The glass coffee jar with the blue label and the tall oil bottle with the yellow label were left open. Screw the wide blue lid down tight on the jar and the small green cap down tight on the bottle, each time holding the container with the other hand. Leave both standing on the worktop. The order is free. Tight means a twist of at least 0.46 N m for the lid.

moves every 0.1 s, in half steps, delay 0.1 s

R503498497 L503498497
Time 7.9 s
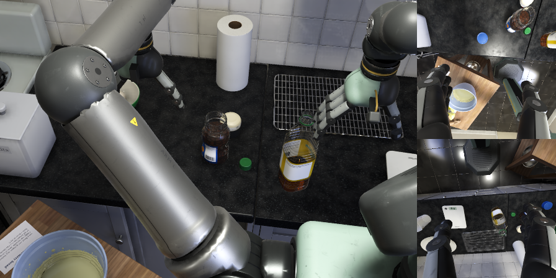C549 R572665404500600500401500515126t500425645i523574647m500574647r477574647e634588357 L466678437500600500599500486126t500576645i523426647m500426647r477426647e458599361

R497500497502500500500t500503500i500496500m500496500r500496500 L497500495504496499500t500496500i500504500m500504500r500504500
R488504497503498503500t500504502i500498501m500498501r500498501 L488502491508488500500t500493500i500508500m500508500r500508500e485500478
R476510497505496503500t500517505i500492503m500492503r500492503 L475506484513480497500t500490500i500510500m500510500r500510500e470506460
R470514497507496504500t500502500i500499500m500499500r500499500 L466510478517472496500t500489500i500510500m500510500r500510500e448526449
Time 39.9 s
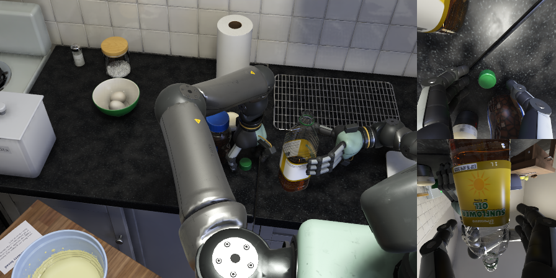C549 R563736451401509485515500401111t500435645i523563647m500563647r477564647e656691387 L528765465500600500417500444066t500545645i523462647m500462647r477462647e486661411

R481498492t500503500i500498500m500499500r500499500 L501510496t500492500
Rt500510501i500494500m500496500r500496500 Li500507499m500507499r500507499
Rt500501500i500501500m500501500r500500499 Lt500499500i500501500m500501500r500501500
Rt500498500 Lt500498500
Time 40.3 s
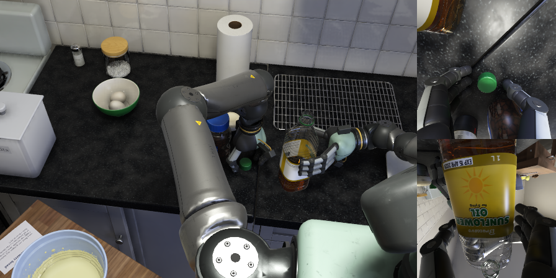C549 R560736450401509486514500401101t500441646i523558647m500560647r477560647e655691387 L528766465500600500417500444055t500539645i523467646m500466646r477466646e487662411

Rt500495499r500502500 Lr500498500
Rm500501499r500501500 Lm500499500r500499500
hold
R501496496
hold
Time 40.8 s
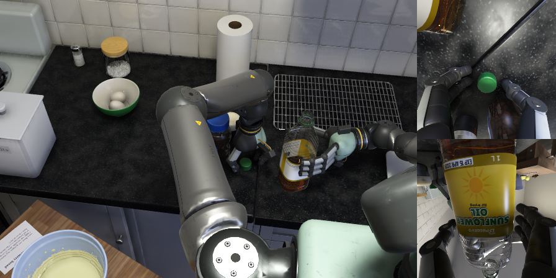C549 R560736450401509486514500401108t500436645i523561647m500562646r477562647e655690387 L528766465500600500417500444056t500538645i523465647m500464647r477464646e486662411

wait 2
Rt500505500i500498500m500496500r500496500 Lt500497500i500503500m500503500r500503500
Rt500506500i500496500m500494500r500495500 Lt500493500i500507500m500507500r500507500
Rr500495500 Lt500490500i500510500m500510500r500510500
Ri500496500m500494500r500495500 Lt500488500i500512500m500512500r500512500
Ri500496500m500494500r500495500 Lt500488500i500512500m500512500r500512500
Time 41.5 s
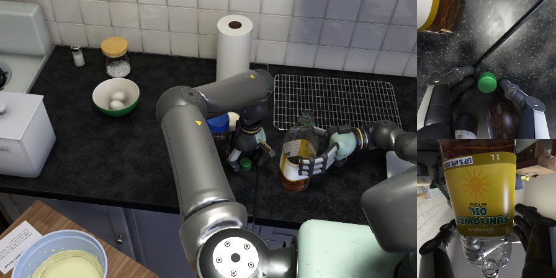C549 R561736450401509486514500401098t500441645i523558647m500557646r477557647e655690387 L528766465500600500417500444043t500532645i523472647m500471647r477471647e486662411

Rt500502500i500496500m500494500r500495500 Lt500491500i500507500m500507500r500507500
Rt500502500i500496500m500494500r500495500 Lt500491497i500504499m500504499r500504499
Rt500503499i500496499m500494500r500495500 Lt500479492i500508497m500512496r500508497
Rt500504499i500496499m500494500r500495500 Lt500469484i500514494m500519493r500514494
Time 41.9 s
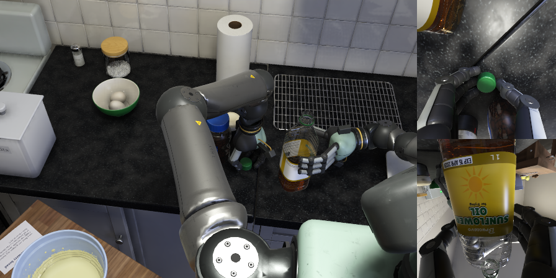C549 R560736450401509486514500401089t500443645i523554647m500550646r477552646e655690387 L528766464500600500417500444032t500524645i523481646m500475647r477480646e486662411

Rt500504500i500496500m500494500r500495500 Lm500522492
Rt500504500i500494500m500494500r500495500 Lt500472486i500511496m500529490r500513496
Rt500504500i500494500m500500501r500495500 Lt500474488i500506499m500533489r500513496
Rt500505500i500495500m500501500r500495500 Li500503500m500534488
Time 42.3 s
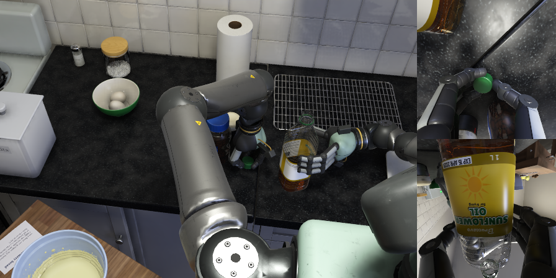C549 R560736450401509485515500401080t500447645i523548646m500545646r477546646e655690387 L528766464500600500417500444029t500518642i523492642m500471647r477485644e486662411

Rt500505500i500495500r500495500
Rt500505500i500495500r500499500
Rt500500501i500495500
Rt500507500i500496500m500496500r500496500
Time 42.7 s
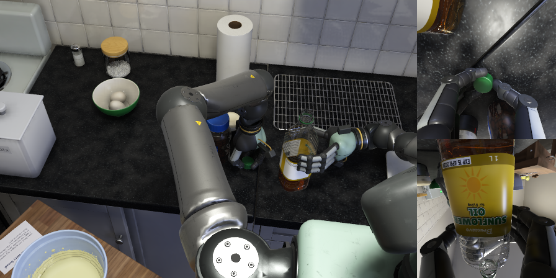C549 R560736450401509486514500401078t500450645i523544646m500546646r477544646e655690387 L528766464500600500417500444029t500518643i523493643m500471648r477486645e486662411

Rt500521498i500489499m500488499r500488499
Rt500536494i500482499m500481499r500481498 Lt500476488
Rt500537492i500480497m500481498r500479497
Rt500537491i500477497m500479497r500476496 L501490496
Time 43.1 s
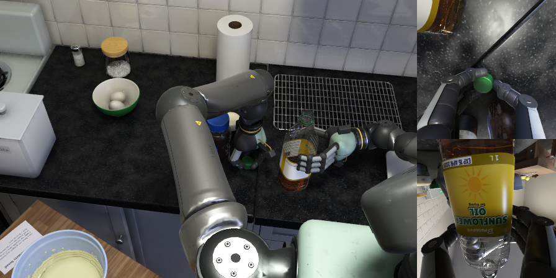C549 R560736450401509486514500401071t500455645i523543646m500543646r477543646e655690387 L528766465500600500417500444029t500518643i523493642m500472648r477486645e486662411

Ri500477496m500479497r500476496 L501472496e506482499
Rm500478497 L503448497e504470499
Rr500476496 L505426495500498500500e499460498
L511410490500494500500
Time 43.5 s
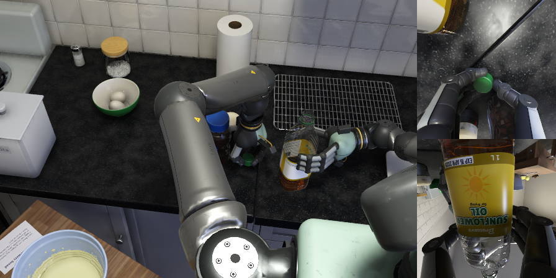C549 R560736450401509485515500401069t500456644i523543646m500543646r477542646e656691387 L529759464500600500417500444029t500518643i523493642m500472648r477486645e485655411

L517398488500490500500t500477490i500501500r500511496e507440496
L522392485500490502500e518430494
L524390485500490502500e523420489
L524390483498490500500e526416484
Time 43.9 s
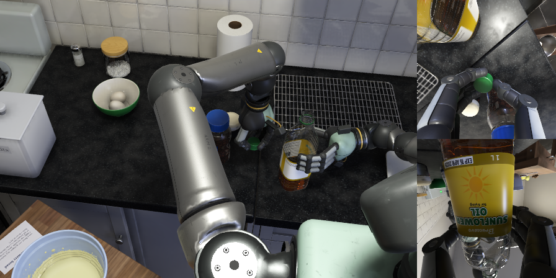C549 R560736450401509485515500401069t500456644i523542646m500542646r477542646e655691387 L532737462500600501421500439029t500519643i523493643m500472648r477486645e485640408

L524390483498490500500i500499500m500532488r500510496e527422482
L523392483500488500500t500477490m500531488r500509496e529428480
L524392485500488500500t500478490e535426475
L524394485498490500500i500499500e542426471
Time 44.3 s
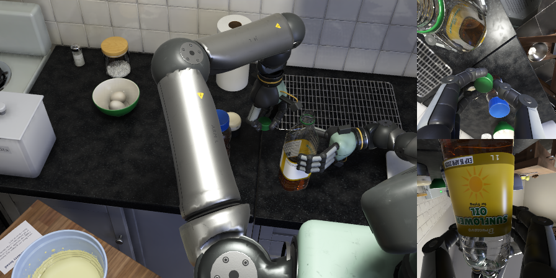C549 R560736450401508485515500401069t500456644i523542646m500542646r477542646e655691387 L537713459500600501427501432029t500519643i523493643m500472648r477486645e489622402

L526392485500490500500r500508497e547428468
L540402489500490502500e560442473
L563418494500490502500e582460484
L570442498500490500500t500480492i500498501m500530489r500507497e587474489
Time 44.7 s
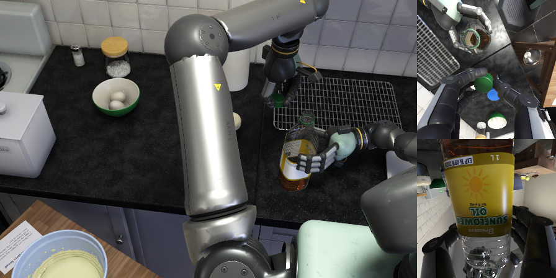C549 R560736450401509486515500401069t500456644i523542646m500542646r477542646e655691387 L545691457500600500432500427029t500519643i523492643m500472648r477486645e501609396

L563462502500492500500t500483493i500497501m500529489r500506497e578486491
L541480501t500487495i500495501m500527490r500504498e556496497
L521490499500498500500i500496501
Lt500486495r500504499
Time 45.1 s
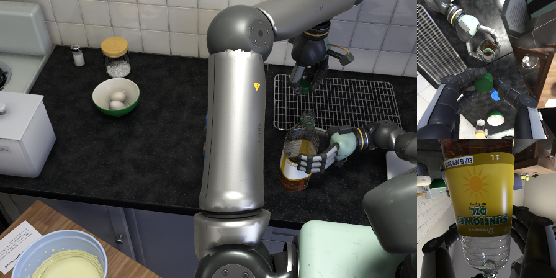C549 R561736450401508486515500401069t500456644i523542646m500542646r477542646e655691387 L557684457499600500435500424029t500520644i523490643m500473647r477486644e513606394

Lt500484494i500499501r500505499
L499500498t500482493i500501500
hold
Lt500481493i500502500m500527490r500505498
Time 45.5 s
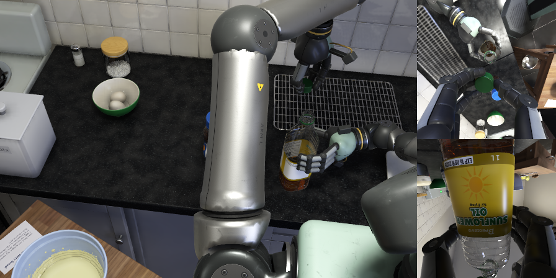C549 R561736450401509486514500401069t500456644i523542646m500542646r477542646e655691387 L557683457500600500436500423030t500520644i523490644m500473647r477487645e513606394

hold
hold
L497500495t500482494i500501500
hold
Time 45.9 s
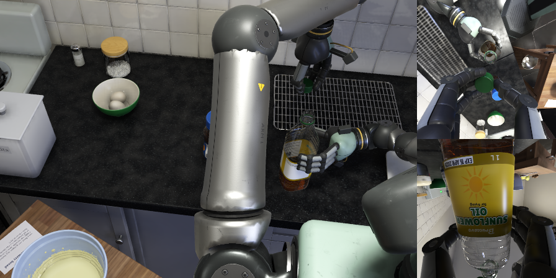C549 R561736450401509486514500401069t500456644i523542646m500542646r477542646e655691387 L557684457500600500436500423029t500520644i523490644m500473647r477487644e513606394

L499498496t500483494i500499500m500526491r500503499
hold
Lt500484494m500525491
L499500496500500498500t500485494i500499500r500502499
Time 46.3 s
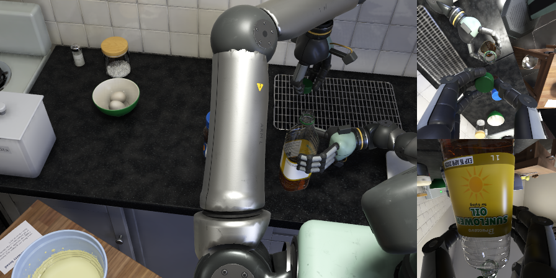C549 R561736450401509486514500401069t500456644i523542646m500542646r477542646e655691387 L557684457500600500436500423030t500521645i523490644m500473647r477487644e512606394

L500506492497500493500t500485495r500502500
L501514488493500488500m500524492
L502522484490500481500
L502530482487498476500
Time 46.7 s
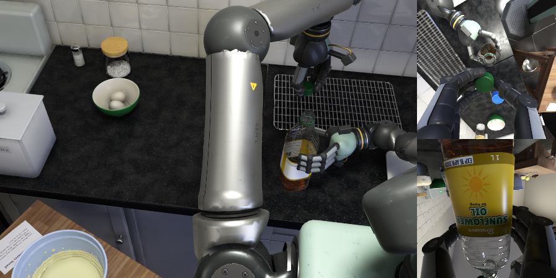C549 R561736450401508486514500401069t500456644i523542646m500542646r477542646e655691387 L558686456506600497436501423030t500521645i523490644m500473647r477486645e506609396

L501532480487498476500
L502532482489500477500t500486495r500502499
L503530486491500484500
L502530490496500493500
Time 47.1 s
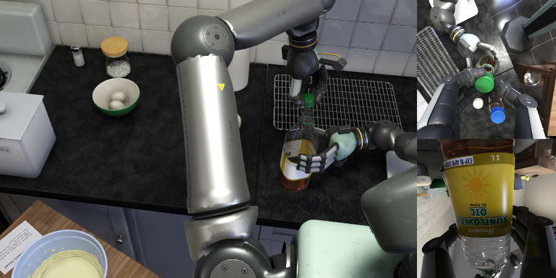C549 R560736450401509486514500401069t500456644i523542646m500542646r477542646e656690387 L559693452523597488437505423030t500521645i523490644m500474647r477487645e494616400

L501524494499500498500
L501516496
L504508493
L509502490
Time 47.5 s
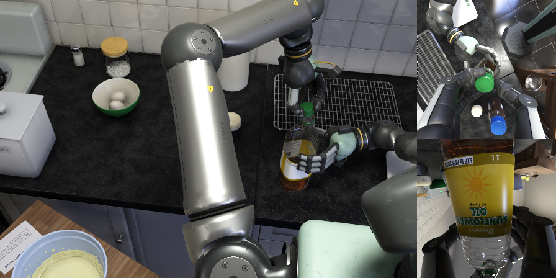C549 R561736450401509486514500401069t500456644i523542646m500542646r477542646e655690387 L559698452524596486437505423030t500521645i523490644m500474647r477487645e492619401

L509500490
L509500490502500500500
L509502490510500511500
L506504491518500521500t500485494m500525491
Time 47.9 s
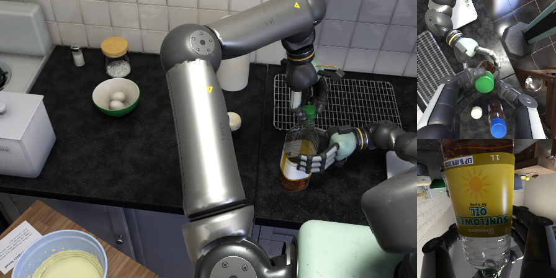C549 R561736450401509486514500401069t500456644i523542646m500542646r477542646e656690387 L560698450523596488437506422030t500521645i523489644m500474647r477487645e493618401

L506504493519500523500t500482493i500502499m500526490r500503499e541474491
L504504493517500523500t500479492i500503499m500527490r500504499e543476492
L501508496514500518500t500478491i500504499m500528490r500505499
L499512498509500512500t500480492i500502499
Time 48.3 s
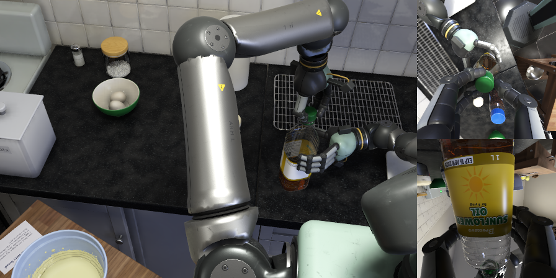C549 R561736450401508486514500401069t500456644i523542646m500542646r477542646e655691387 L561700450507600501436506423029t500521645i523490644m500474647r477487645e500613399

L496508499505500505500t500482493i500501500m500527490r500504499
Lt500481493
Lt500479491i500502499m500529489r500505498
Lt500480492i500502499
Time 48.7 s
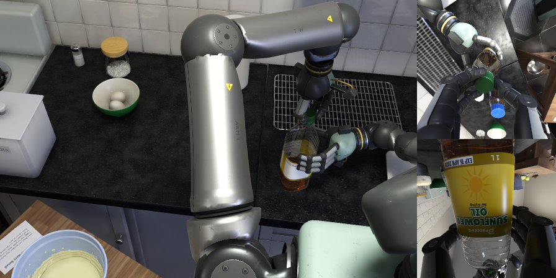C549 R561736450401509486514500401069t500456644i523542646m500542646r477542646e655691387 L561701450504600504436506423029t500521645i523491644m500474647r477487645e501613399

L500502498500508500500t500476489i500504498m500530488r500507497
L500502500500544500500t500472487i500506498m500533487r500509497
L498502500500582500500t500471486
L498502501500602500500t500471486m500534486r500510496e514486493
